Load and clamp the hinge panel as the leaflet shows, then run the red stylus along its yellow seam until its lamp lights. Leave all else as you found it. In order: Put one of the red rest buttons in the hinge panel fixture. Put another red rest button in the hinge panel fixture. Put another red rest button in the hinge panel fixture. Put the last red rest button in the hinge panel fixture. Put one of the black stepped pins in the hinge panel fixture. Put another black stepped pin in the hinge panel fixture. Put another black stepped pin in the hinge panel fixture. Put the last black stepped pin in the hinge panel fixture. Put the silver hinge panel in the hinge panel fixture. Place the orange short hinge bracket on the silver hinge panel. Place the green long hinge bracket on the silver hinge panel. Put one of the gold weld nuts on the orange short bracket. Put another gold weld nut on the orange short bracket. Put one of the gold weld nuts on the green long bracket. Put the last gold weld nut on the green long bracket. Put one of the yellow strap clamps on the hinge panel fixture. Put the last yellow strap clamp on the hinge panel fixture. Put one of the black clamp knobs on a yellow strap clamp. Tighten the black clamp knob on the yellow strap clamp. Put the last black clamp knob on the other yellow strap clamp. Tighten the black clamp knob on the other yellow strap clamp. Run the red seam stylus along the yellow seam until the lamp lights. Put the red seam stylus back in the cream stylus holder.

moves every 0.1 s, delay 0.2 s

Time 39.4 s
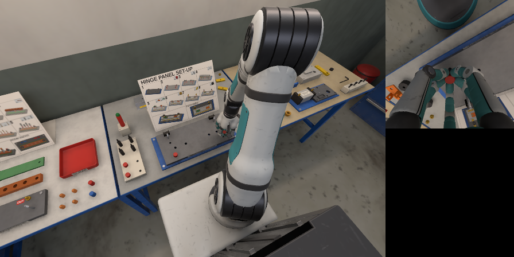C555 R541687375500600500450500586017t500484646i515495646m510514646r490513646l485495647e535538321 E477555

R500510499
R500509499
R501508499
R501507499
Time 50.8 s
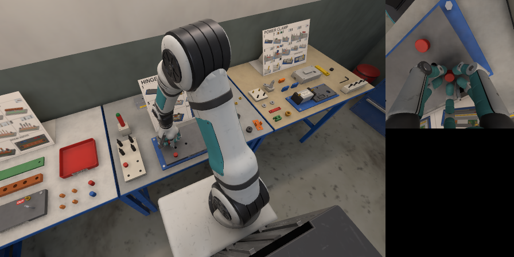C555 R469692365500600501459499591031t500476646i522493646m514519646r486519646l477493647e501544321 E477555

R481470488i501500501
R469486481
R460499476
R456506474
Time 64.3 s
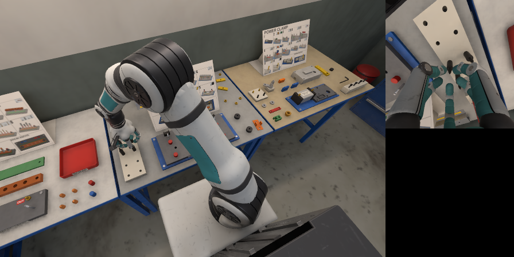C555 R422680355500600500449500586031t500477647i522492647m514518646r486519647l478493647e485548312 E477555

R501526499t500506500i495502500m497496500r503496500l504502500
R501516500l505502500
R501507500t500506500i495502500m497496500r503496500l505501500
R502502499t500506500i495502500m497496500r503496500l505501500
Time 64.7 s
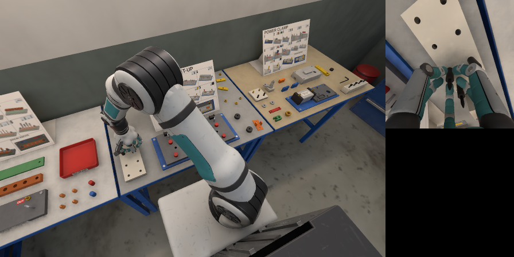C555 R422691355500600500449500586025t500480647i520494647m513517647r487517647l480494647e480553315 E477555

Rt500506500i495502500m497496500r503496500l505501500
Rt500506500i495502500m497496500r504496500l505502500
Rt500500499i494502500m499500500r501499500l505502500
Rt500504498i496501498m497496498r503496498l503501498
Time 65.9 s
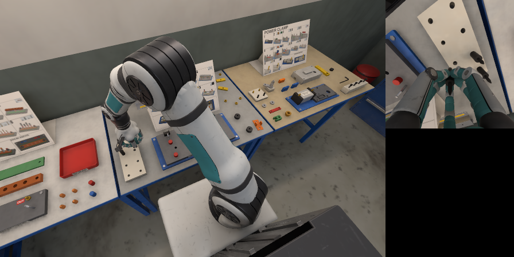C555 R428680356500600500449500586013t500487647i513496646m509512647r491512647l487496646e486547313 E477555

R556494507
R556495506
R556496506
R556498506
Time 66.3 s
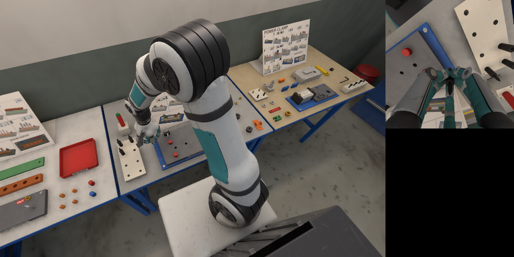C555 R451677359500600500449500586013t500487647i513496646m509512647r491512647l487496646e498540311 E477555

R556501506
R555506507
R552511506
R541511505
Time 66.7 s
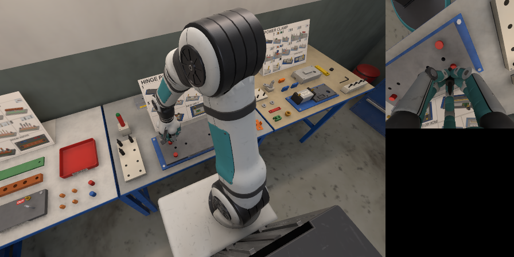C555 R474677362499600500449500586013t500487647i513496646m509512647r491512647l487496646e509535309 E477555

R528508503500500499500
R514503501
hold
R501499499
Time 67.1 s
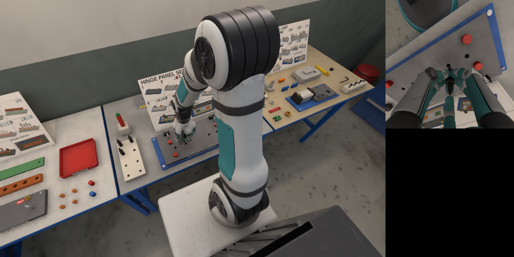C555 R489682364500600500449500586013t500487647i513496646m509512647r491512647l487496646e515535312 E477555

hold
hold
hold
R501504500
R501508500
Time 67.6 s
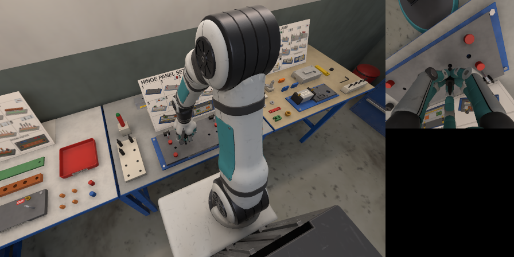C555 R490682364500600500449500586013t500487647i513496646m509512647r491512647l487496646e515535312 E477555

R501510500
R502510499
R502510499
R501509499
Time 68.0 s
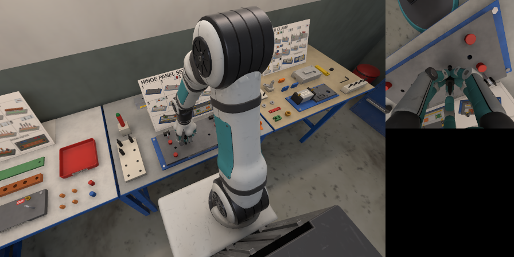C555 R490685364501600500449500586013t500487647i513496646m509512647r491512647l487496646e514537315 E477555

R501508500
R501507500
R501504499
R501501499
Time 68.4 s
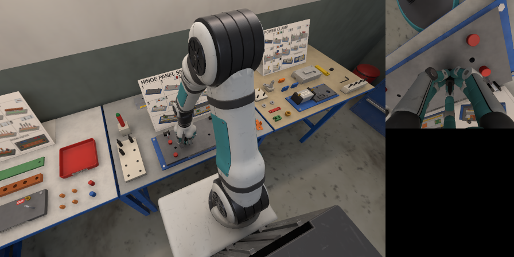C555 R490689364501600500449500586013t500487647i513496646m509512647r491512647l487496646e512539318 E477555

Rt500509495m493488492
hold
hold
hold
R501500499
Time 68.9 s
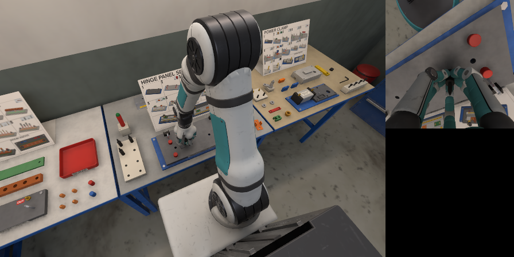C555 R490691364500600500449500586013t500487647i513496646m509512647r491512647l487495646e511539319 E477555

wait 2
Rt500507496i491503495m494491494r507492494l508503495
R501499500t500502499i497501498m498497498r503497498l503501498
Rt500499500i501500500m500501500r500501500l499500500
hold
Rt500499500m500501500r500501500
Ri501500500m501500500r499501500l499500500
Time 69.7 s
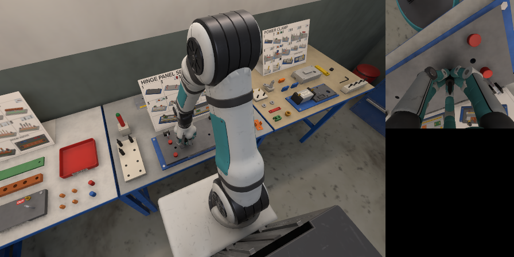C555 R490691364500600500449500586016t500485647i515495647m510513647r490513647l485495647e511539319 E477555

Rt500497500i503499500m502502500r498502500l497499500
Rt500492499i507498499m504505499r496505499l493498499
R501498499m504506500l493498500
R501491499m502504500l495499500
R501481499m500501500r499502500
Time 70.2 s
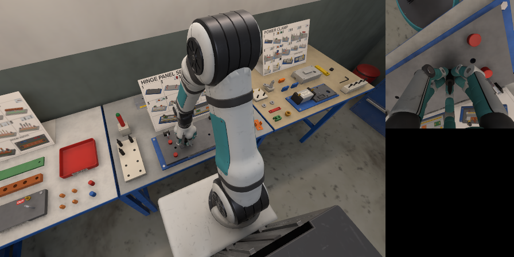C555 R490691364500600500449500586025t500480647i519494646m513516646r488516647l481494646e511539319 E477555

R498468498i501500501
R492459498
R479466496
R466479494
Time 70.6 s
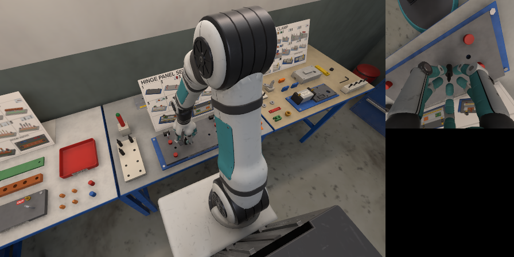C555 R489681364500600500449500586031t500477646i522493646m514519647r486519646l478493646e514536313 E477555

R456491492
R451498491
R449501490
R449501491
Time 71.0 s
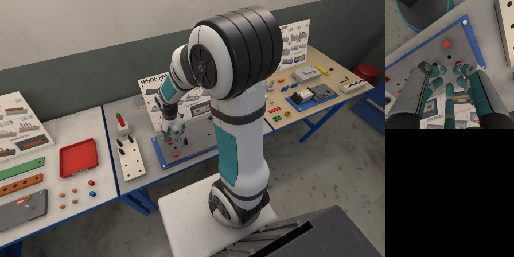C555 R473673361501600500449500586030t500477646i522493647m514518647r486519646l478493646e513534306 E477555

R449501491
R449502490
R449502490
R450501490
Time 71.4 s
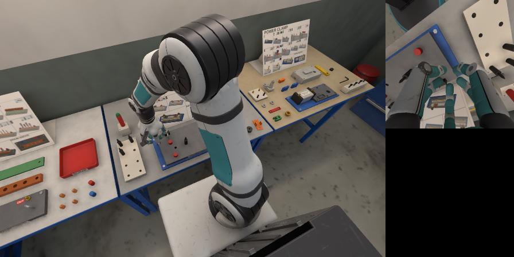C555 R451674357501600500449501586030t500477646i522493647m514518647r486519646l478493646e503537308 E477555

R450501491
R450502491
R450503491
R453505491
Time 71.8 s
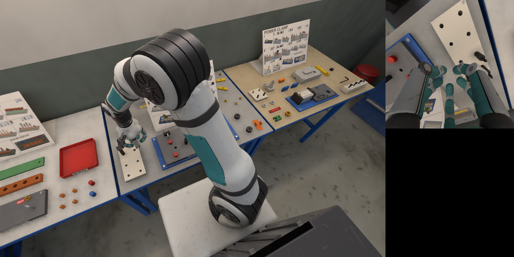C555 R428675353501600500449501586030t500477646i522493647m514518647r486519646l478493646e491543309 E477555

R465506493
R478506495
R490502497
hold
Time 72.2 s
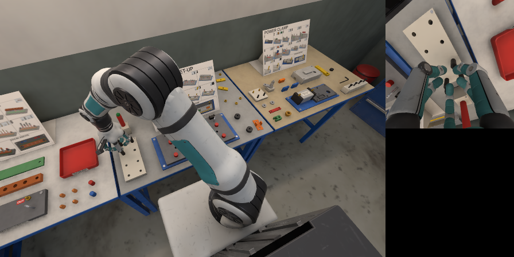C555 R411677350501600500449501586030t500477646i522493647m514518647r486519646l478493646e480550310 E477555

hold
hold
hold
hold
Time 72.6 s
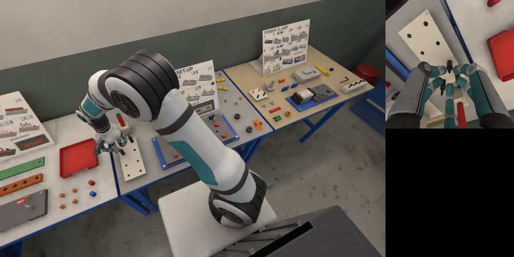C555 R409678349500600500449500586030t500477646i522493647m514518647r486519646l478493646e478551310 E477555

R502506500
R502515500
R502525500
R501530499501501501500t500501500i498500500m499499500r501499500l501500500
R501526499t500505500i495501500m497496500r503496500l504501500
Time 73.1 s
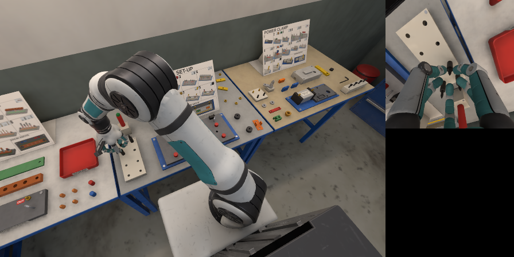C555 R409681350500600500449500586030t500477646i522493647m514518647r486519646l478493646e477553311 E477555

R501516499i495501500
R502506500t500505500i494502500m497496500r503496500l504501500
Rt500505500i494502500m497496500r503496500l505501500
R501499499t500505500i494502499m497496500r503496500
